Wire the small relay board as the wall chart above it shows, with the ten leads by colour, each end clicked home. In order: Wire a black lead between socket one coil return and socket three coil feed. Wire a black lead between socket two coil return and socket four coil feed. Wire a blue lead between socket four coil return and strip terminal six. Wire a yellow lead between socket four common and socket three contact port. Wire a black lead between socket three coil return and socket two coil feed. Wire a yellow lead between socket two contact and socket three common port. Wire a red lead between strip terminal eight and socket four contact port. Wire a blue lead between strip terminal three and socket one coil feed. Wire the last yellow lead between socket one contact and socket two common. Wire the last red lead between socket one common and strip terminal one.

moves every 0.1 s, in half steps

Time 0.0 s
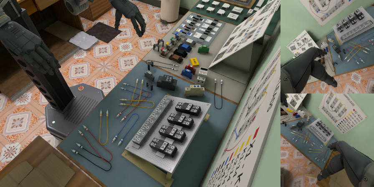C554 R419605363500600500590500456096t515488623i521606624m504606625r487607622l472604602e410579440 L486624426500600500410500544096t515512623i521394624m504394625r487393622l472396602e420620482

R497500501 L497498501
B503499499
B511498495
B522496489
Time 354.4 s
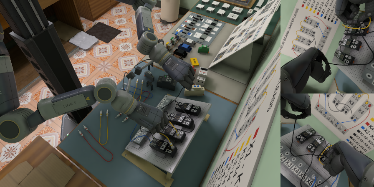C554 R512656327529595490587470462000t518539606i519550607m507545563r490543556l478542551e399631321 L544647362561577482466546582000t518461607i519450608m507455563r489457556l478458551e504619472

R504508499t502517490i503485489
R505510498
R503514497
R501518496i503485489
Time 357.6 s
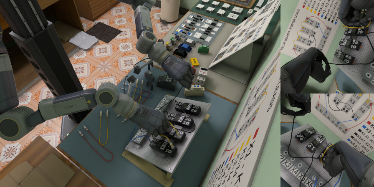C554 R513659326531595490587468463000t518538601i520550603m507543570r490540563l479540557e399632322 L543646362562577482466547582000t518461607i519450608m507455563r489457556l478458551e504619471

R503544491m500500497r500500497l500500498e500508506
R499542491t500508500i501493500m500500497r500500497e495508507
R497534490t500504502i500496502m500500497r500500497l500500498e496504505
R498526493t500501503i500498503r499501498l500501499e499502502
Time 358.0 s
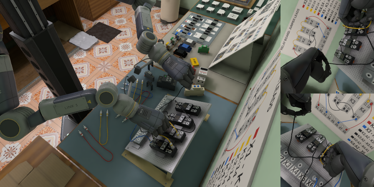C554 R513659326531595490587468463000t518539601i520550603m507543568r490540561l479540555e399632322 L543647362562577482466547582000t518461607i519450608m507455563r489457556l478458551e504619471

R498516495t499500504i499500504m500501500r499501500l500501500e500502500
R499510497m500500502l500500501e502500501
R499510497r500500502e499500502
R497512497t500501502i500499502l501499501e499500502
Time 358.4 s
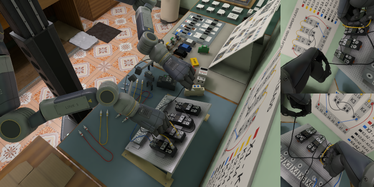C554 R513658326529595490587469462000t518538603i520550605m507544569r490541561l478540555e400632321 L544647362561577482466546582000t518461607i519450608m507455563r489457556l478458551e504619471

Rt500502501i500498501
hold
R497512497t500503500i500497500
R496502499t501504500r500500499
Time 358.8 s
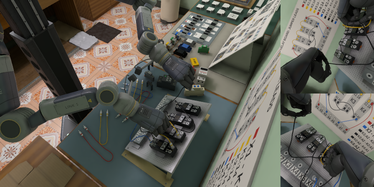C554 R513658326529595490587469462000t518538604i520550605m507544569r490541562l479540556e400631321 L544647362561577482466546582000t518461607i519450608m507455563r489457556l478458551e504619472

R497494501i501496499m500500499l500501499
R497494501t501501500i500500499m500500501r500500501l500500501
Rt500496502i499508501m500500502r500500502l500500502
Rt500492502i498512501m499500506r500499505l500500502
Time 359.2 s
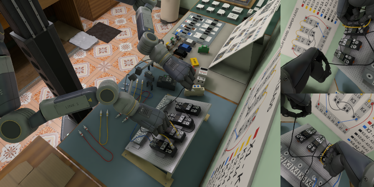C554 R513658326528595490587470462000t518538605i519552606m507543570r490541562l479540556e400631321 L544647362561577482466546582000t518461607i519450608m507455563r489457556l478458551e504619472

R497496501t500492502i498512502m499500502r500499503l500500502
Rt500494500i499507501m500500502r500500502l500500502
Rt500498499m500500501r500500501
Rm500500502
